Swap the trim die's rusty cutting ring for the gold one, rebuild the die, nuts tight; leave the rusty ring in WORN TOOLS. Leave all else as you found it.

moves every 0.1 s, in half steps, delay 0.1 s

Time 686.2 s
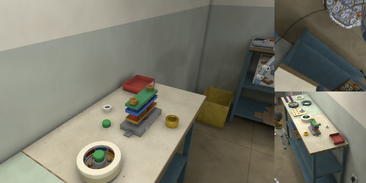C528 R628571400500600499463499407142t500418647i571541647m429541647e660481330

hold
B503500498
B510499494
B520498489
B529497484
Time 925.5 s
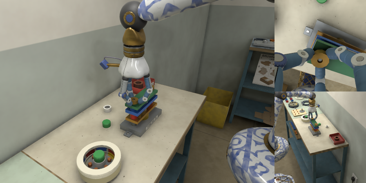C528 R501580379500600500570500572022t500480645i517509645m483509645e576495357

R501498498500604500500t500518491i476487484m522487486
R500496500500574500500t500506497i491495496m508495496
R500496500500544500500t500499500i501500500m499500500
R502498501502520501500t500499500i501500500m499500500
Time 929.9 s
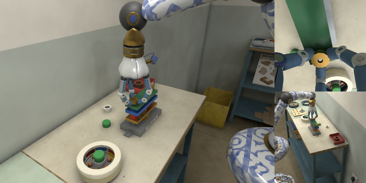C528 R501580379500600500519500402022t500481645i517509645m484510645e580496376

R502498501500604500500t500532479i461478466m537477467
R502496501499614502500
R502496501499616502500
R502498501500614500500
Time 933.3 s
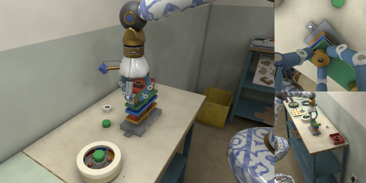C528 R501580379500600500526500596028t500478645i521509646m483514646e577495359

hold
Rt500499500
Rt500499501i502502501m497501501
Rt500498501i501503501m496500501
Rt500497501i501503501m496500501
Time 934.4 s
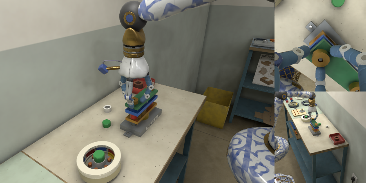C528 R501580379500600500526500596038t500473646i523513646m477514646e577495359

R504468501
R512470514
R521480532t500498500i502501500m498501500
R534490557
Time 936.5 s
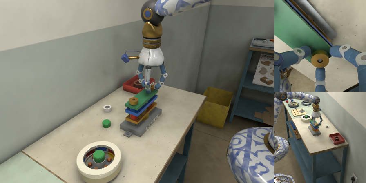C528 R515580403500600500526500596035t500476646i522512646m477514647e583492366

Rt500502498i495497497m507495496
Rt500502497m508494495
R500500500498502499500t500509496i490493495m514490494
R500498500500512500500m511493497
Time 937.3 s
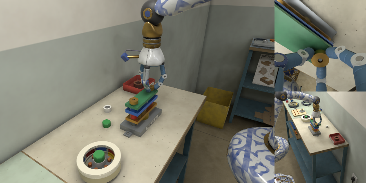C528 R515580403500600500541500591024t500480646i517509646m483512646e583492366

R498500499500526500500t500513494i483492491m514489492
R498500499500516500500t500514494i482491491m515488492
Rt500515493i481491490m516487491
Ri480490489m517486490
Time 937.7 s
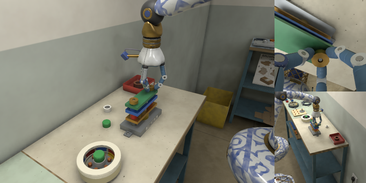C528 R515580403501600500554500584024t500481646i518509646m484512646e582492365

Rt500516492i479489488m517485489
R500500500499502502500t500517492i478489487m518485488
R500500500499514502500t500518491i477489486m519484487
R499500502500526500500i476488486m520483487
R497500501500532500500t500519490i475488484m521483486
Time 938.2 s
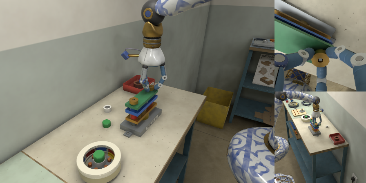C528 R515580403500600500559500580023t500481646i518508646m484512646e583492365

R498500499500530500500t501520490i474487484m522482486
R498500499500520500500t501521489i473487483m523481484
Ri472487482
Rt501522488i471486481m524480482
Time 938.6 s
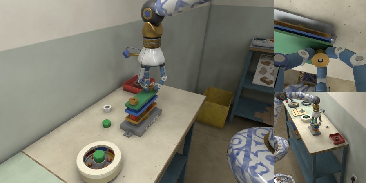C528 R515580403500600499572500569023t500481646i517508646m484512646e582492364

hold
R500500500500502500500t501524487i469485479m526479480
R500500500500514500500
R500500500500526500500t501525486i468485477m527478479
R498500499500532500500t501526485i467484476m528477478
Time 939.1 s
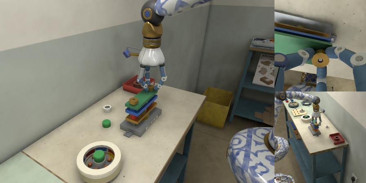C528 R515580403500600499577500564023t500481646i518508646m485512646e582492364

R498500499500530500500t501527484i466484475m528476477
R500498500502518501500t501527484i465484474m528475476
Rt501528483i464484473m529475475
R499500502500502500500t501528483i463484472m530474474
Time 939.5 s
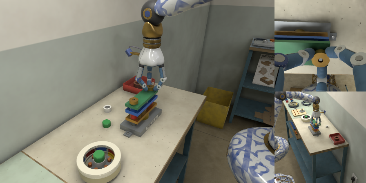C528 R515580403500600500586500551022t500481646i518508646m485512646e582492363

Rt501529482i462483471m530474473
R500498500500504500500t501530482i462483470m531473472
R500498500500514500500t501530481i461483469m532473471
R499500502500526500500t501531480i460483468m532472470
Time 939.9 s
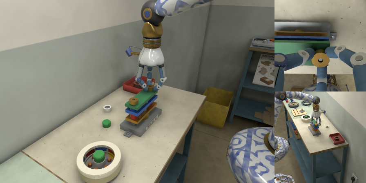C528 R515580403500600500587500549022t500481646i518508646m485512646e582492363

R499498502500532500500t501532480i459482467m532472469
R500498500500532500500t501532479i459482466m533471468
R500500500500522500500t502533478i458482464m534471466
Rt502533478m534470466
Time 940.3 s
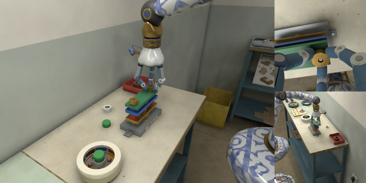C528 R515580403500600500596500529022t500481646i518507646m486512646e581492362

Rt502534477i456482462m534470465
R499498502t502534476m534469464
Rt501527484i463485474m531476474
Rt500510496i486494494m511490494
Rt500499500i500500501m500499500
Rt500499500i501500500m499500500
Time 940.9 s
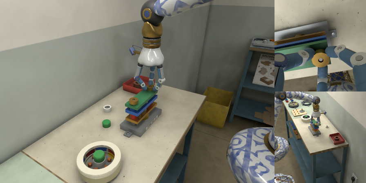C528 R515580403501600500596500528024t500481646i519507647m486514646e581492362

Rt500499499i501501499m499500499
Rt500499499i501501499m499500499
Rt500495500i504504500m495501500
Rt500493500i504504500m493500500
Rt500495500i503504500m493499500
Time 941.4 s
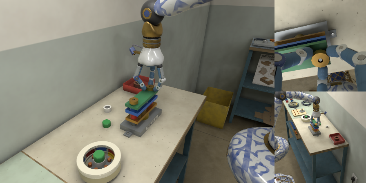C528 R515580403500600500596500528030t500477646i521509646m482515646e581493362

Rt500498500m496499500
Ri500502500
Rt500500501
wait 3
R500484500500486500500
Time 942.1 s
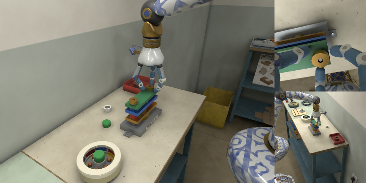C528 R515580403500600500596500528039t500472647i524514646m476514646e581493362

R503466497500472500500
R519460487500458500500
R539462475500446500500t500497500i503502501m497501501
R560462462500432500500t500492500i508505501m493504501
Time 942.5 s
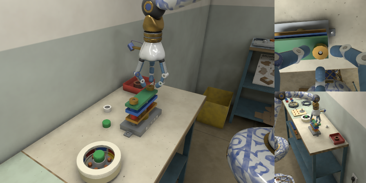C528 R516574402500600500589500545039t500472647i524514646m476514646e585490362

R576462453500422500500t500487500i512507500m488507500
R578464451501424498500t500484500i515508500m485509500
R571468455499434497500t500483500i515509500m485509500
R550476468499450497500
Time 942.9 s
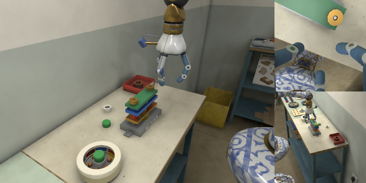C528 R531566393499600501554500584065t500459647i535520647m465520647e603483359

R534484479499466497500
R516494490499484497500
hold
hold
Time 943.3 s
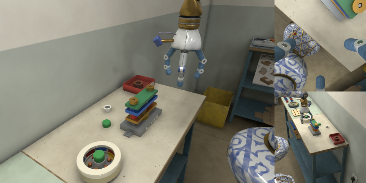C528 R539562388500600500529500596088t500448647i545526647m455526647e613482358

R500500500500500500500
hold
hold
hold
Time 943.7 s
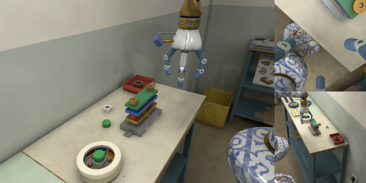C528 R539562388500600500528500596088t500448647i545526647m455526647e613482358

hold
hold
hold
hold
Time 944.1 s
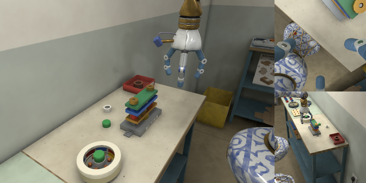C528 R539562388500600500529500596088t500448647i545526647m455526647e613482358

hold
hold
hold
hold
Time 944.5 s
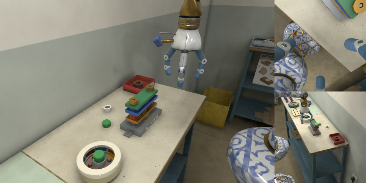C528 R539562388500600500529500596088t500448647i545526647m455526647e613482358

done
